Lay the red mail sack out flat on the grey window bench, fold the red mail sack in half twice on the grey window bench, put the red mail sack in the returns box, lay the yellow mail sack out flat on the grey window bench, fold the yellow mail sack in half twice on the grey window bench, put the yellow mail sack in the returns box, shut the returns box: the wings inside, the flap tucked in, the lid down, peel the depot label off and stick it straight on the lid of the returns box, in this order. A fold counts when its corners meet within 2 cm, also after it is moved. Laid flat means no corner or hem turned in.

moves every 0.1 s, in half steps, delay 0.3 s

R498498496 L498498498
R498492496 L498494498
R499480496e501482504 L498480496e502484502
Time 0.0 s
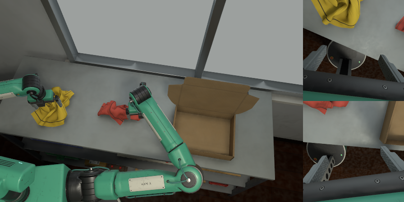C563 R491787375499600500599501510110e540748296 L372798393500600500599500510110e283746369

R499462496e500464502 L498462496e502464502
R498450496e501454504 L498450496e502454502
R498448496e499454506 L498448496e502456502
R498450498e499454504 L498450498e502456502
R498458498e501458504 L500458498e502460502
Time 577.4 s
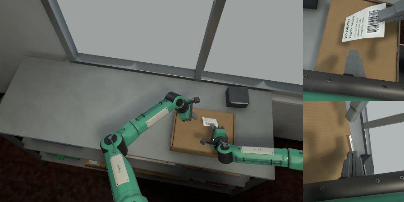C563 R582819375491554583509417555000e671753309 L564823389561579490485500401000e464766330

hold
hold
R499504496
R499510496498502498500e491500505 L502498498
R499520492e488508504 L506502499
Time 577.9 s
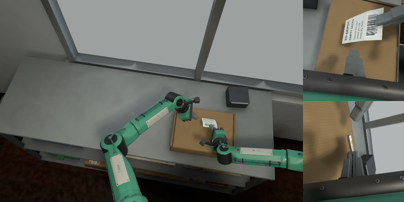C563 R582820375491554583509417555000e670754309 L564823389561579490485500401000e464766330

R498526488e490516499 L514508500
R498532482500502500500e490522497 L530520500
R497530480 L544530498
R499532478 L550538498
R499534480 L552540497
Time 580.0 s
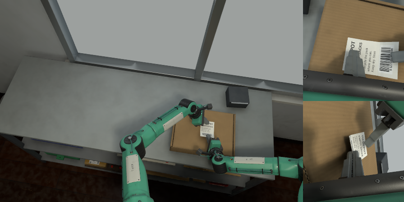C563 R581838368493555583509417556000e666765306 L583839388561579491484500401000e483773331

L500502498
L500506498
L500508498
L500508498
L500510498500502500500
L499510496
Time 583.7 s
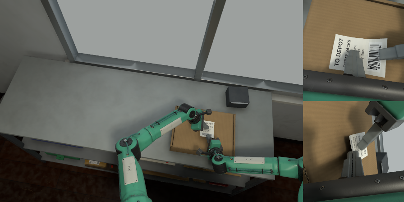C563 R581838368493555583509417556000e666765306 L581841381561579490484500401000e478775329

R500494500500500500514
hold
R499496496
R498498486
R496498472 L500498498
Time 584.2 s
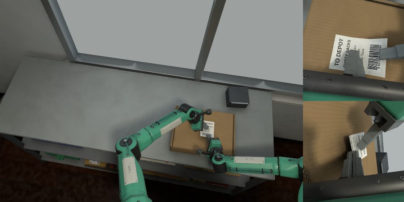C563 R581837368493556583509418556000e666765306 L581841381561579490484500401000e478775329

R499494462
R504488457502500500503
R520472449e531488488
R537454441500500500506e548472484
R550442435
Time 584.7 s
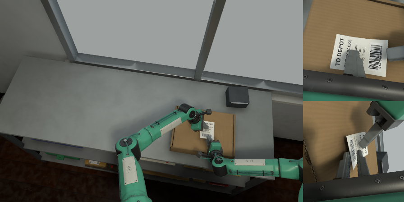C563 R580837363493555583509418556017e668766304 L581841381561579490484500401000e478775329

R552442435500500500507
R543450446
R529466462
R514482480
hold
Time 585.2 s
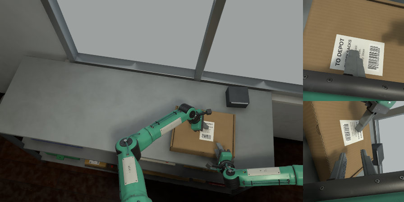C563 R592824347492555583509417556030e683759297 L582841381561579490484500401000e478775329

hold
hold
R500498498
L499492490
L497484476
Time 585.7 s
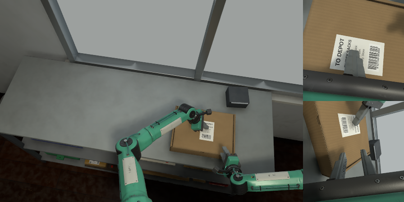C563 R594821343493555583509417556030e686758295 L581841381561579490484500401000e478775329

L493484461500498500500
L489492445
L491502447
L496510466
L498512486
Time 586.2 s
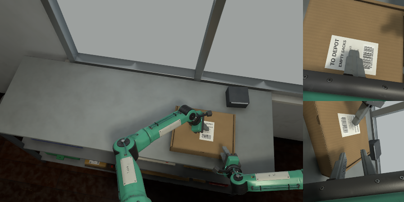C563 R594821343493555583509417556030e686758295 L581839376561579491485500401000e472775327

L499510494
R500498498 L500506498
hold
hold
hold
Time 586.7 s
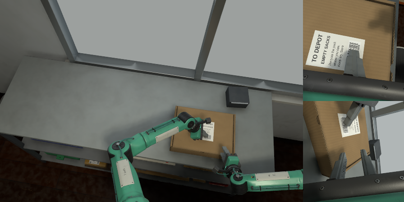C563 R594821343493555583509417556030e686758295 L580842370561579491485500401000e470777325

hold
hold
hold
hold
L500500498
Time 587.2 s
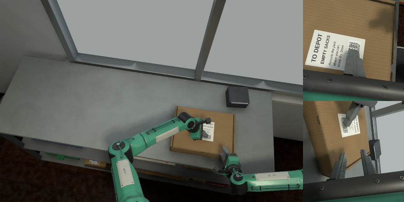C563 R594820343493555583509417556030e686758295 L580842370561579491485500401000e470777325

L500504498500502498500
hold
L500504498500500500500
hold
hold
hold
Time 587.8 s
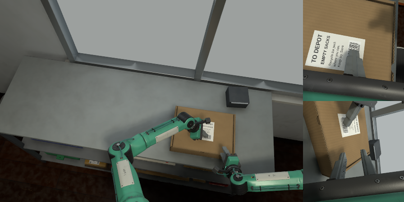C563 R594820343493555583509417556030e686758295 L580842370561578490484500401000e470778325

L500506498
L498510498500500502500
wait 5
L498508498
L498506496
L497504494
L497504490
L496504486
L498504484500500502500
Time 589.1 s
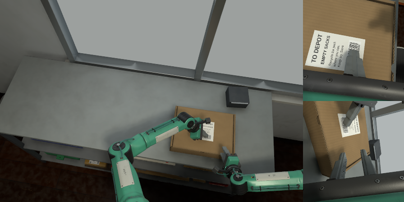C563 R594821343493555583509417556030e686758295 L580842370561578490484500401000e470778325

L498504484
hold
hold
hold
L492490497e495490505
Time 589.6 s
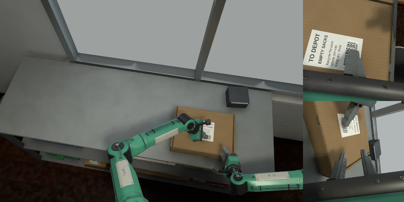C563 R594820343493555583509417556030e686758295 L579842367561579491484501401000e469778324

L482472498
L466446500
L449432499498500500510
L434426501498500500509
L423426500500500500518
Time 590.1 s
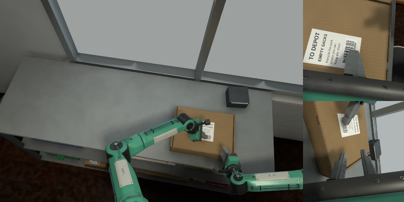C563 R594821343493555583509417556030e686758295 L577838367561579491484500401000e464774325

L423434498e434460486
L429440499500500498514e442462485
L447452499
L465468496
L486486498
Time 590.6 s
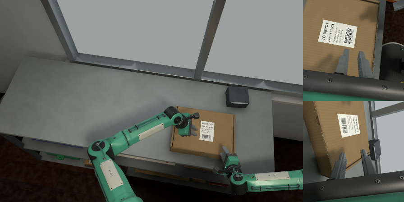C563 R594820343493555583509417556030e686758295 L558819368561579491485500401029e446764322

hold
L502498498
hold
hold
hold
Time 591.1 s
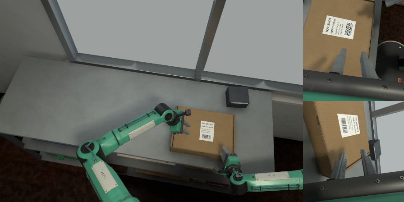C563 R594820343493555583509417556030e686758295 L551814368561579490485500401030e442761320

hold
hold
hold
hold
hold
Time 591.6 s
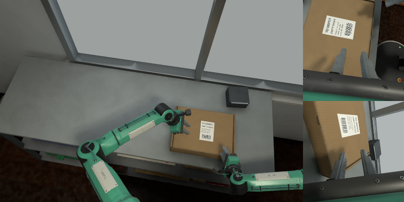C563 R594820343493555583509417556030e686758295 L551814368561579490485500401030e442761320

hold
hold
hold
hold
hold
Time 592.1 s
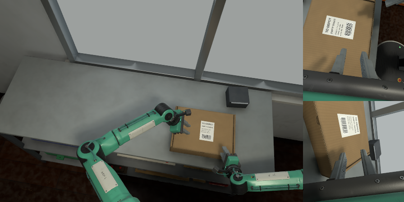C563 R594820343493555583509417556030e686758295 L551814368561579490485500401030e442761320

done
